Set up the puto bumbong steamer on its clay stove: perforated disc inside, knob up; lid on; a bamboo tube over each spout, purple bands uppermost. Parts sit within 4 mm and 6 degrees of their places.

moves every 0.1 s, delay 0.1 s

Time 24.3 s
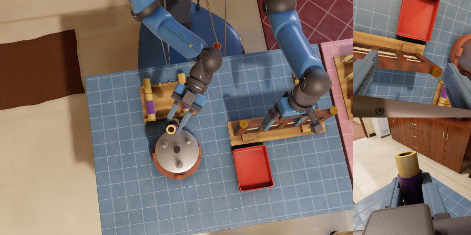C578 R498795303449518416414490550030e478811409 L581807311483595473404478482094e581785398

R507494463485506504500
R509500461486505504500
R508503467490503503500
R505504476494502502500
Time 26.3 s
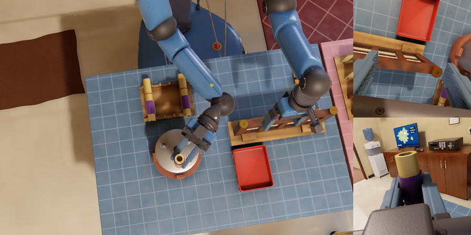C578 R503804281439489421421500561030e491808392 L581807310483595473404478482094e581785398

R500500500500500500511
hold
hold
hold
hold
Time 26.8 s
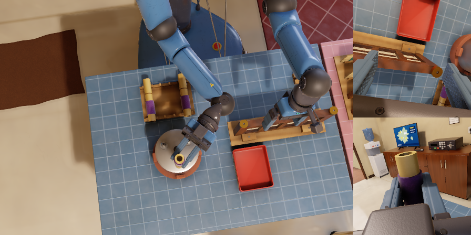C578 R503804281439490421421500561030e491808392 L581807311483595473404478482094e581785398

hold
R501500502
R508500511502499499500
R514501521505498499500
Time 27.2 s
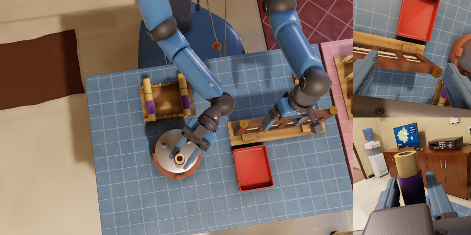C578 R503804281439490421421500561041e491808392 L581807310483595473404478482094e581785398

R513505526510496498500
R509508527514494496500
R503510523516493495500
R497511518517493496500
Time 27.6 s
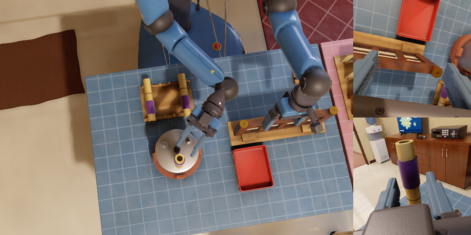C578 R508806292444504417417495556041e487810399 L581807310483595473404478482094e581785398

R493512514517493496500
R492512512516493496500
R491511512516493496500
R491511513517494496500
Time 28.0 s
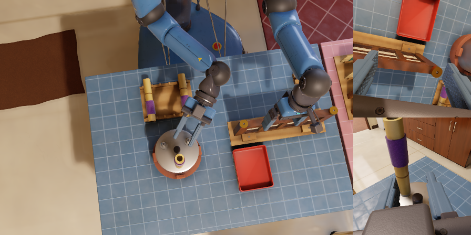C578 R506811299455528416411488544041e481811407 L581807310483595473404478482094e581785398

R491511514517494495500
R492511514516493495500
R491511513516493496500
R491512514517493496500
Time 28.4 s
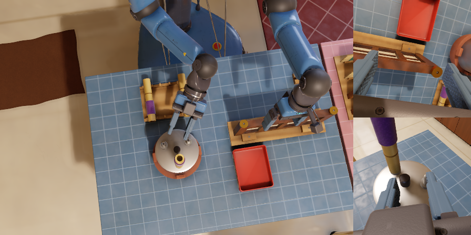C578 R502816305466552422406485530041e477812411 L581807311483595473404478482094e581785398

R490513515517493496500
R489515516517493496500
R488518519517494496500
R486521521516494496500
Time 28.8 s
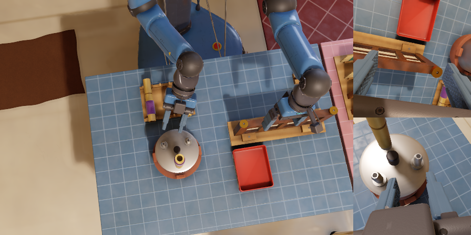C578 R498822311478572434402485516041e475812414 L581807310483595473404478482094e581785398

R485524523516493495500
R483526524517493495500
R482529526517493496500
R480533528517493496500
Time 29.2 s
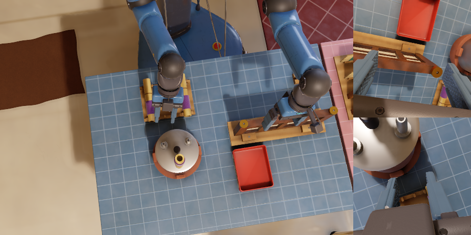C578 R491833321490588453401490502041e474811419 L581807311483595473404478482094e581785398

R479535529516493496500
R479534529515494496500
R483529525513495497500
R488521519510496498500
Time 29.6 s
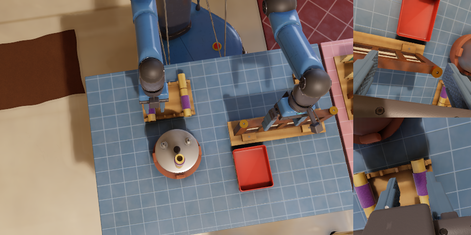C578 R482848334500597475401497489041e475811425 L581807310483595473404478482094e581785398

R493511510506498499500
hold
R500500500
hold
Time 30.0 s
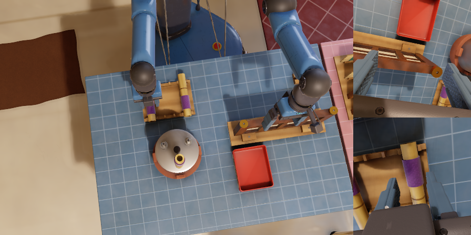C578 R479854339503599485401501486041e476810426 L581807311483595473404478482094e581785398

R500501500
R499509498
R500517497
R500521496499500501500
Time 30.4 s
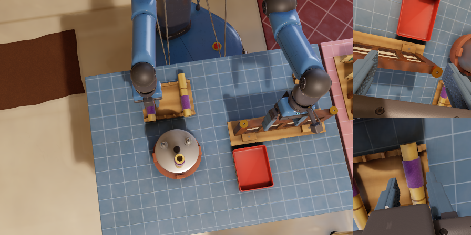C578 R479855338503599485401501486041e476810426 L581807311483595473404478482094e581785398

R500522496
R500520497
R500516498500500500500
R500509499
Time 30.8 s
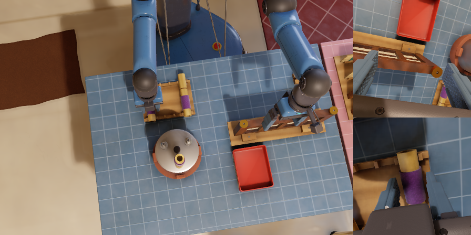C578 R479865337502599484401500486041e476810426 L581807310483595473404478482094e581785398

hold
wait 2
R500500500500500500460
hold
hold
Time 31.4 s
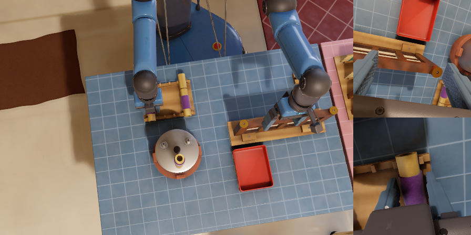C578 R479867336502599484401500486041e476811425 L581807310483595473404478482094e581785398

hold
hold
hold
R500492500498500500500
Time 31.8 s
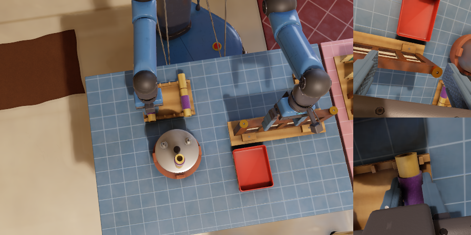C578 R479867336502599484401500486030e476811425 L581807310483595473404478482094e581785398

R500480499495501500500
R500467498491502501500
R500455495488503501500
R502448492486504501500
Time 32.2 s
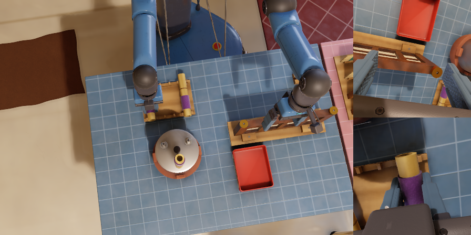C578 R479859335501597477401498487030e476810429 L581807310483595473404478482094e581785398

R503446489484504502500
R504448486483504502500
R505449483483504502500
R505453481482504502500
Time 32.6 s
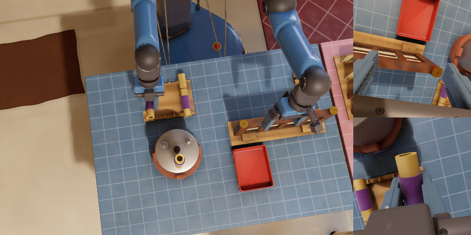C578 R480836331497589455400493494030e474809433 L581807311483595473404478482094e581785398

R505459482482505501500
R504465484482505501500
R504469485482504502500
R503474487482504502500
